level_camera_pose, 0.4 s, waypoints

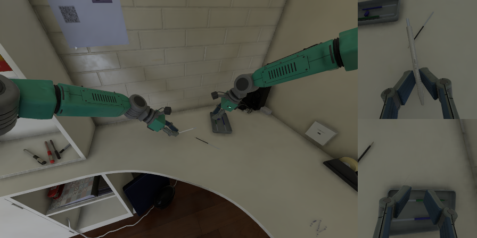R 184 409 540, -36 90 26, 21 -20 96, 23. L -16 435 441, 72 69 7, 9 0 -100, 9. Base. Camera 498, 0 63 78, 100 0 0
R546602385464590526521480596023 L496609360572569507509500400009 B500500500

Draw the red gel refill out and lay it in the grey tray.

R533596369472590533495464593023 L496609360572569507509500400000
